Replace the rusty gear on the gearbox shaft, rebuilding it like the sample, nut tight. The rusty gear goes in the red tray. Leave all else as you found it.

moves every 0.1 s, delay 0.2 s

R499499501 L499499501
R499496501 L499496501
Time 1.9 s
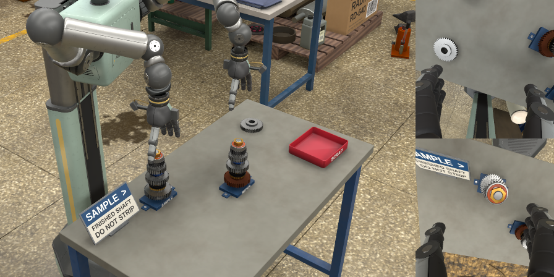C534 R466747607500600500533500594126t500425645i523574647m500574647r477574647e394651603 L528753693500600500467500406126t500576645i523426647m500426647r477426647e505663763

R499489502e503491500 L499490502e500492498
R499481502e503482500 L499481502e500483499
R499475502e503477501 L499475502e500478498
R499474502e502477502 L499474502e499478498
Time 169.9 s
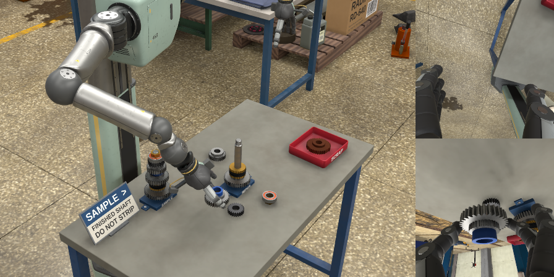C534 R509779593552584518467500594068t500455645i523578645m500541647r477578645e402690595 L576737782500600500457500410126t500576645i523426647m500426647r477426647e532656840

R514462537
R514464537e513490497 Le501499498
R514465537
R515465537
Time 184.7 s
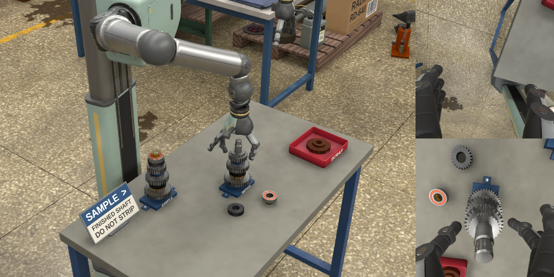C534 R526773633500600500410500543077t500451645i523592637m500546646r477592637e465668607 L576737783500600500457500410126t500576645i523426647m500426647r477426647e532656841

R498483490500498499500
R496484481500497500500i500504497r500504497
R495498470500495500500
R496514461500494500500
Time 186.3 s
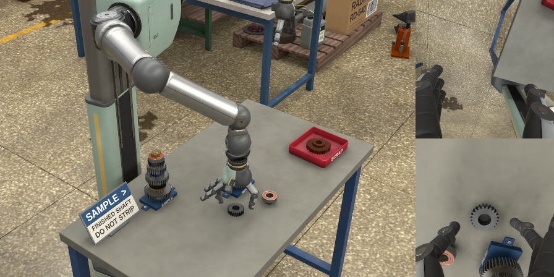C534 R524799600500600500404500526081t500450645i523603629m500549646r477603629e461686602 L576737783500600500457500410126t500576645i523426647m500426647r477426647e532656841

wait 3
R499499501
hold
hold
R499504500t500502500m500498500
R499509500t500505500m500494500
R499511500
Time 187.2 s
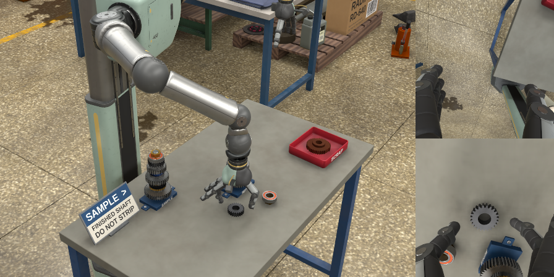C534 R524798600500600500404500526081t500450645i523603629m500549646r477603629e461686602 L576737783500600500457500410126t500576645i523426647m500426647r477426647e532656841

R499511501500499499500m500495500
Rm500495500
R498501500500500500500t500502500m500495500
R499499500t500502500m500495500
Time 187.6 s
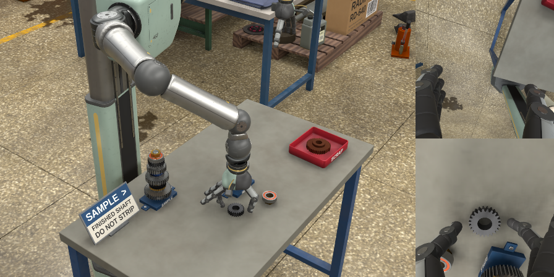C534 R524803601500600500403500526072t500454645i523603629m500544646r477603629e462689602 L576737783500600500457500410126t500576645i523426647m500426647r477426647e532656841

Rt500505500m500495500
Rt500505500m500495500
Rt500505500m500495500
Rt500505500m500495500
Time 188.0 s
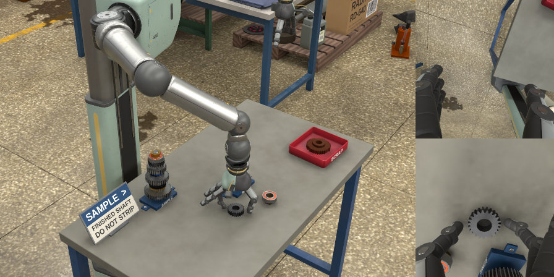C534 R524804601500600500403500526065t500456645i523603629m500538646r477603629e462689602 L576737783500600500457500410126t500576645i523426647m500426647r477426647e532656841

Rt500505500m500495500
Rt500505500m500495500
Rt500505500m500495500
R499499500500501500500t500505500m500495500
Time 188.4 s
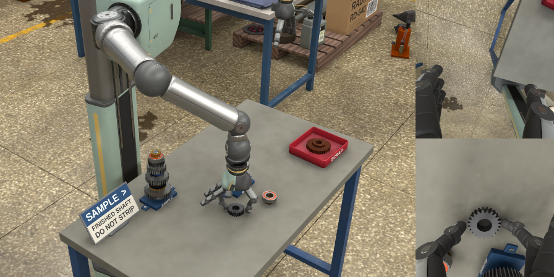C534 R524804601500600500403500526054t500461645i523603629m500533646r477603629e462689602 L576737783500600500457500410126t500576645i523426647m500426647r477426647e532656841

Rm500494499
Rt500513497i500497502m500479494r500497502
Rt500523494i500494505m500466487r500494505
Rt500526492i500494505m500463484r500494505
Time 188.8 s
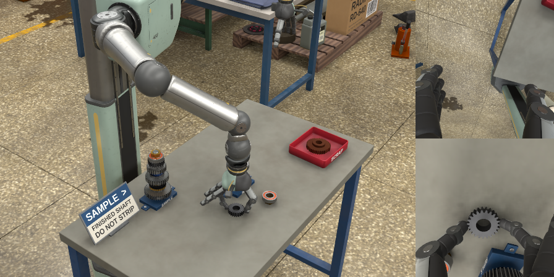C534 R524804600500600500404500527047t500465645i523602630m500529646r477602630e462689602 L576737783500600500457500410126t500576645i523426647m500426647r477426647e532656841

Rt500527492i500494505m500462484r500494505
Ri500494505r500494505
R499496500i500493505r500493505
R499491500i500493505r500493505
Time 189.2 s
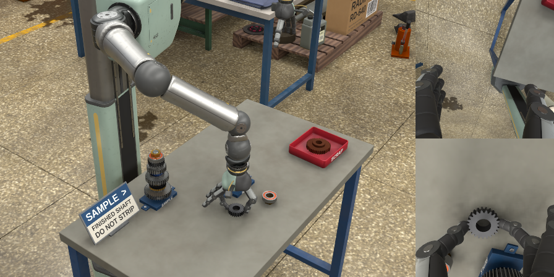C534 R524804600500600500404500527045t500466645i523596635m500528646r477596635e462689602 L576737783500600500457500410126t500576645i523426647m500426647r477426647e532656841

R499480500
R499469501i500495503r500495503
R499458501
R499450501
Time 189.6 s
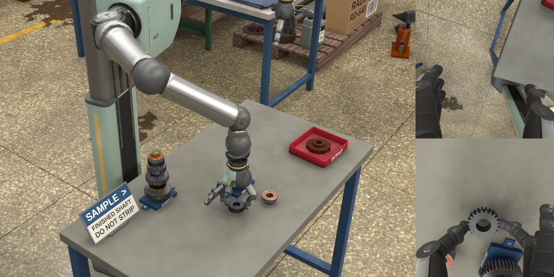C534 R524798600500600500404500527045t500466645i523589640m500528646r477589640e461687602 L576737783500600500457500410126t500576645i523426647m500426647r477426647e532656841

R499448504500499500500i500497502r500497501e493472500
R500449508500497500500
R500450514500496500500i500497501r500497502
R500453519500494501500i500499500r500495502
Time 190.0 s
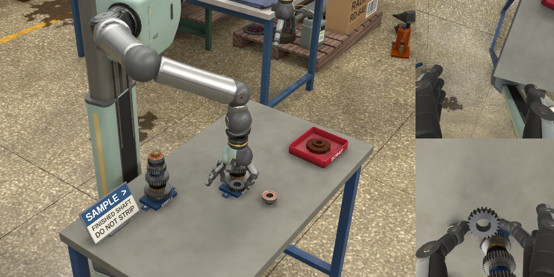C534 R524777602501600500403501525045t500466645i523585642m500528646r477584642e456676600 L576737783500600500457500410126t500576645i523426647m500426647r477426647e532656841

R501457527500492501500
R502461535500489500500i500497501r500498501e506477509
R502470540500488500500r500498501e509472513
R502477544500487500500e513476514
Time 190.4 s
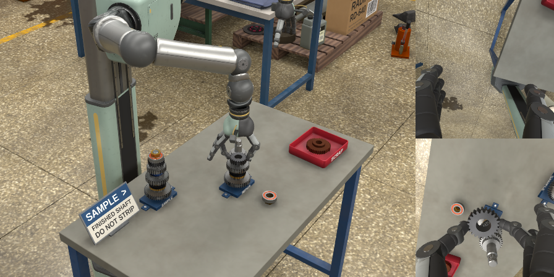C534 R525758612501600500401501515045t500466645i523583643m500528646r477579645e454666602 L576737783500600500457500410126t500576645i523426647m500426647r477426647e532656841

R502488541500487500500i500497501e515487512
R502498534501489500500
R500507521501493500500
R499511509
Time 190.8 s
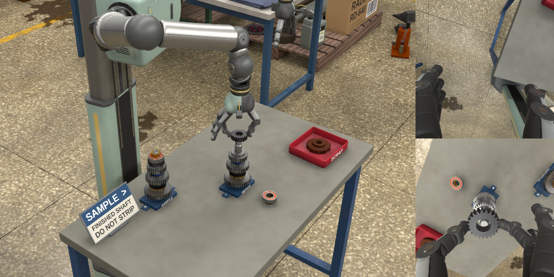C534 R526750629501600499400501496045t500466645i523579644m500528646r477578645e458657606 L576737783500600500457500410126t500576645i523426647m500426647r477426647e532656841

R499507502
hold
R498499500500500500500
hold
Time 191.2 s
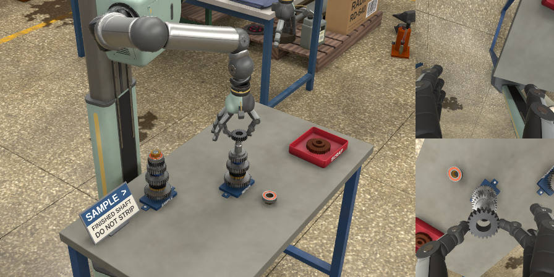C534 R526754633500600500400500492045t500466645i523578645m500528646r477578645e461658607 L576737783500600500457500410126t500576645i523426647m500426647r477426647e532656841

hold
hold
R499499499
hold
hold
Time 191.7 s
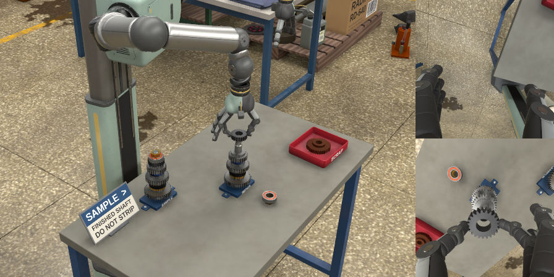C534 R526754633500600500400500492045t500466645i523578645m500528646r477578645e461658607 L576737783500600500457500410126t500576645i523426647m500426647r477426647e532656841

hold
R498503500
R498507500
R499511500
R499513500
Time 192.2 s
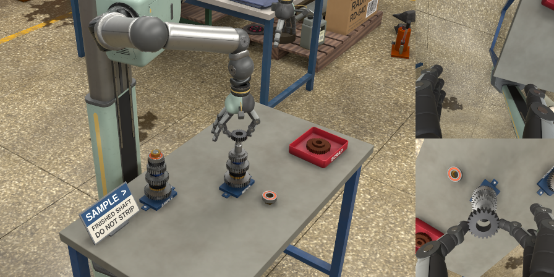C534 R526754633500600500400500492045t500466645i523578645m500528646r477578645e461658607 L576737783500600500457500410126t500576645i523426647m500426647r477426647e532656841

R499513500
R499513500
R499513500
R499514500
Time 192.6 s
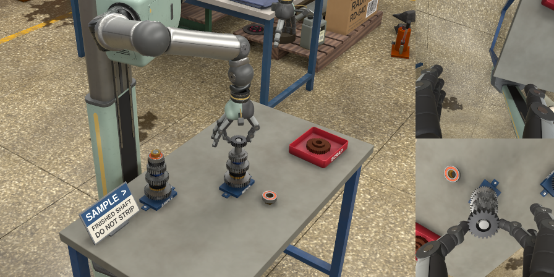C534 R526760633500600500400500492045t500466645i523578645m500528646r477578645e462661607 L576737783500600500457500410126t500576645i523426647m500426647r477426647e532656841

R499510500
R499506500
R499503500
R499502500
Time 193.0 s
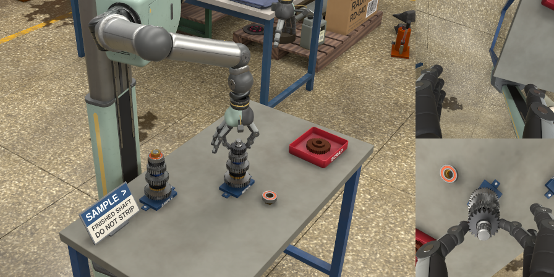C534 R526766633500600500400500492045t500466645i523578645m500529646r477578645e463665607 L576737783500600500457500410126t500576645i523426647m500426647r477426647e532656841

R499501500
hold
hold
Rt500514497m500479494
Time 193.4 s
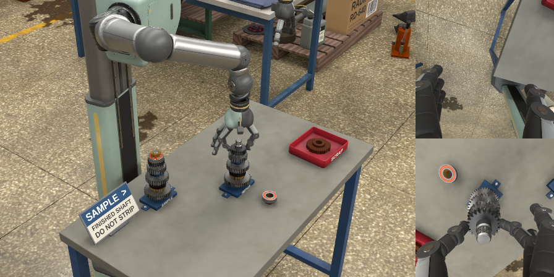C534 R526767633500600500400500492045t500466644i523578645m500529646r477578645e464665607 L576737783500600500457500410126t500576645i523426647m500426647r477426647e532656841

R499500500500499500500t500499500m500499500
Rm500501500
R499500500t500499500
R499499500t500499500
R499498500500501500500m500499500
Rt500495500i500502499m500504500r500502499
Rt500490500i500512494m500510500r500513493
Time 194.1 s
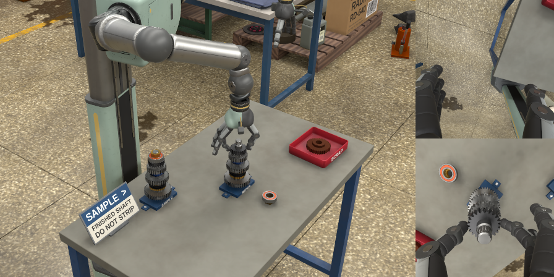C534 R526767633500600500400500491049t500464645i523578645m500532647r477578645e464665607 L576737783500600500457500410126t500576645i523426647m500426647r477426647e532656841

Rt500492500i500517491m500511500r500518489
Rt500496500i500514492m500507500r500518488
Rt500500501i500513491m500501500r500513491
R499494499t500498500i500509493m500502500r500509493
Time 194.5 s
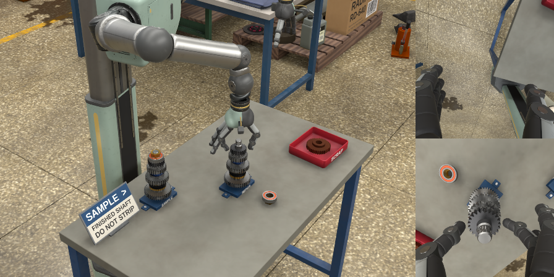C534 R526767633500600500400500492063t500458645i523588640m500539647r477588640e464665607 L576737783500600500457500410126t500576645i523426647m500426647r477426647e532656841

R500487498500499499500t500494500i500507494m500506500
R506482494500495499500t500495500m500506500e501488505
R512483490500490500500t500496500i500502498r500503497
R519492484500486500500i500504496
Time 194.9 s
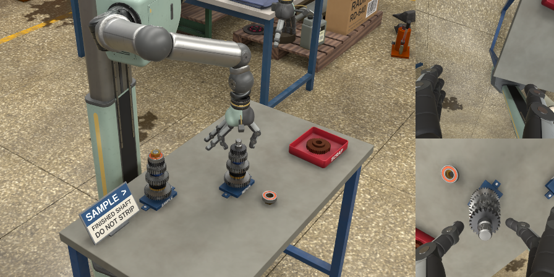C534 R527763632501600500400501491072t500454645i523600631m500544647r477600631e463662607 L576737783500600500457500410126t500576645i523426647m500426647r477426647e532656841

R523505480500484500500i500504496
R525515479500482500500
R525521479500482500500i500503498e524518510
R525526479500483499500e524523510
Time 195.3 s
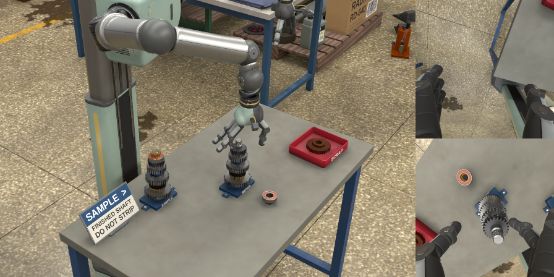C534 R536762625500600500405500470077t500452645i523600632m500547647r477600631e470663611 L576737783500600500457500410126t500576645i523426647m500426647r477426647e532656840

R523533480500483499500i500503497e525530511
R520538483499485499500e524535512
R517543485499488499500i500501499
R511542490500492499500
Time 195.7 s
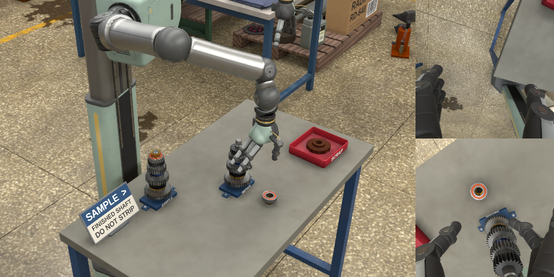C534 R547775617500600501416500446077t500452645i523602630m500547647r477600631e480675616 L576737783500600500457500410126t500576645i523426647m500426647r477426647e532656841

R506539494500494499500e513535510
R502529498e508529507 Le503501497
R499518499
R498508500
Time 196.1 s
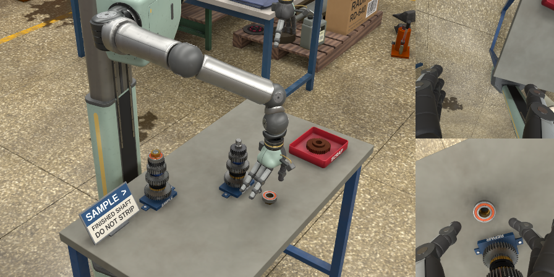C534 R552791613500600500423500437077t500452645i523603629m500547647r477600631e485685619 L576737783500600500457500410126t500576645i523426647m500426647r477426647e532655841

hold
hold
hold
R498505499t500501500m500498500r500502498
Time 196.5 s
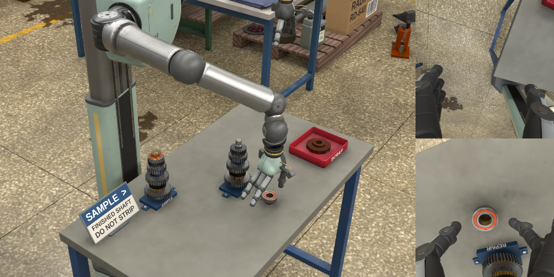C534 R552796613501600500423501436077t500452645i523603629m500547647r477600631e485689620 L576737783500600500457500410126t500576645i523426647m500426647r477426647e532656841

R498511499500499500500t500504500m500495500
R498514500
R498512501500499500500m500495500
R498508501t500503500m500495500r500503497
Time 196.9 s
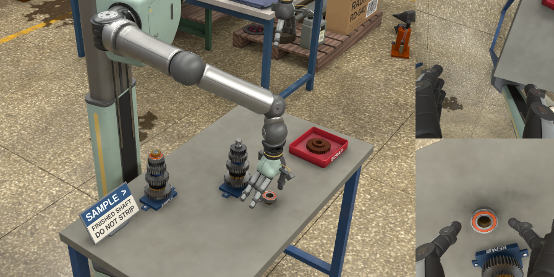C534 R552799612500600500423500436073t500453645i523603629m500544647r477600632e486692621 L576737783500600500457500410126t500576645i523426647m500426647r477426647e532656841

Rt500504500m500495500
Rt500504500m500495500
Rt500505500m500495500
Rt500505500m500495500
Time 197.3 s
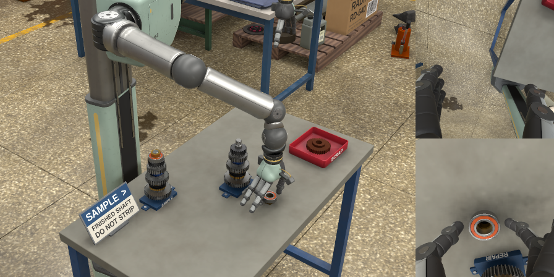C534 R552802613500600500424500435065t500456645i523603629m500540647r477599632e486693622 L576737783500600500457500410126t500576645i523426647m500426647r477426647e532656841

Rt500505500m500495500
Rt500505500m500495500
Rt500505500m500495500
Rt500505500m500495500
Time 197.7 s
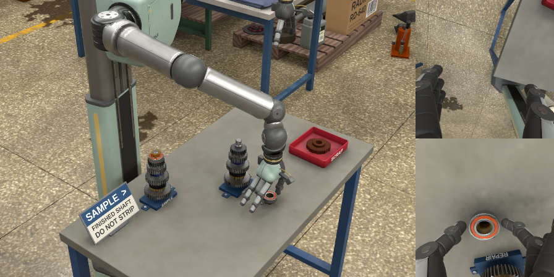C534 R552802613500600500424500435054t500462645i523603629m500533647r477599632e486693622 L576737783500600500457500410126t500576645i523426647m500426647r477426647e532656841

R498499500500501500500t500505500m500495500
Rt500505500m500495500
Rt500504499i500499501m500494498
Rt500511498i500495504m500483495r500501499
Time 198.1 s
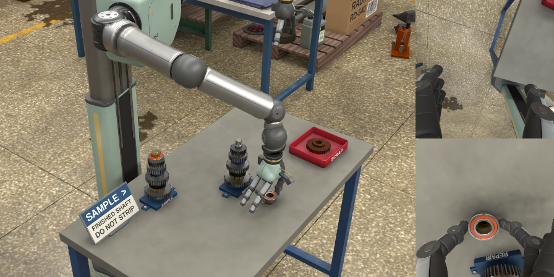C534 R552802613500600500423500436046t500466645i523603629m500529647r477599632e486693622 L576737783500600500457500410126t500576645i523426647m500426647r477426647e532656841

Rt500518495i500494505m500473490r500498502
Rt500520494i500494505m500471489r500495504
Rt500521494i500494505m500470489r500494505
Ri500494505r500494504
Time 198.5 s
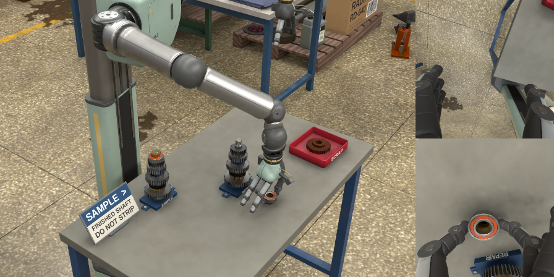C534 R552802613500600500423500436042t500468645i523598633m500528646r477597635e486693622 L576737783500600500457500410126t500576645i523426647m500426647r477426647e532656841

Ri500493505r500495503
Ri500493504r500497502
R498498500i500494504
Ri500493504
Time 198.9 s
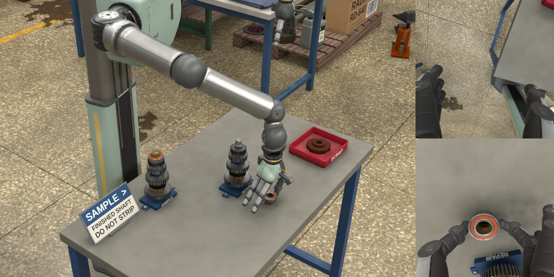C534 R552802613500600500423500436042t500468645i523591638m500528646r477587641e486693622 L576737783500600500457500410126t500576645i523426647m500426647r477426647e532656841

Ri500493504r500502498
R499498500i500495502
Ri500496502
R498497500
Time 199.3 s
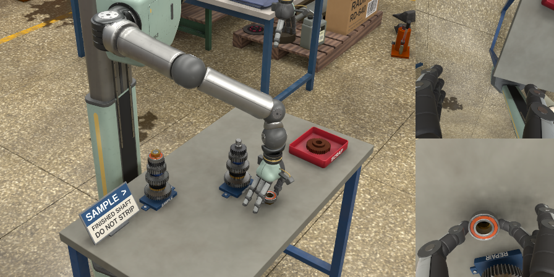C534 R552802613500600500423500436042t500468645i523583643m500528646r477586642e486693621 L576737783500600500457500410126t500576645i523426647m500426647r477426647e532656841

R498494500i500496502
R499485500
R499473500
R498460501
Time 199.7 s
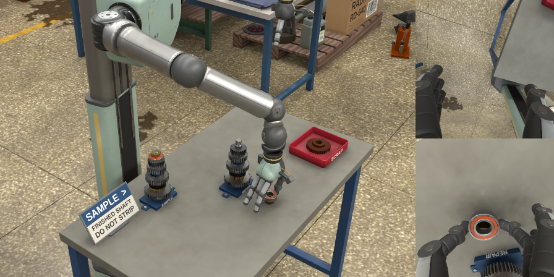C534 R552800613500600500423500436042t500468645i523579645m500528646r477584643e486692621 L576737783500600500457500410126t500576645i523426647m500426647r477426647e532656841

R497450500
R495445502
R492446505
R487446509
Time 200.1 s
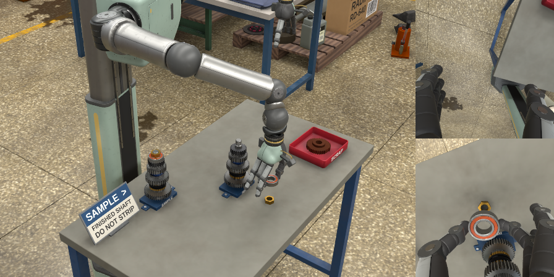C534 R552782613501600500423500436042t500468645i523578645m500528646r477583643e483682618 L576737783500600500457500410126t500576645i523426647m500426647r477426647e532656841

R480451514
R473459520
R465468526e475475490
R460478529e475476492
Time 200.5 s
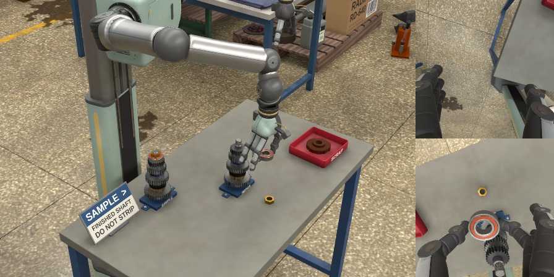C534 R545760618501600500423500436042t500468645i523578645m500528646r477583643e475668613 L576737783500600500457500410126t500576645i523426647m500426647r477426647e532656841

R460487530e478485492
R468497524
R481505515
R491507506
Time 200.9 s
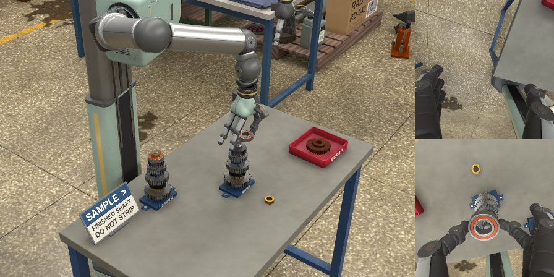C534 R528753631501600500423500436042t500468645i523578645m500528646r477583643e461659607 L576737783500600499457500410126t500576645i523426647m500426647r477426647e532656841

hold
R498500501
R498499501
hold
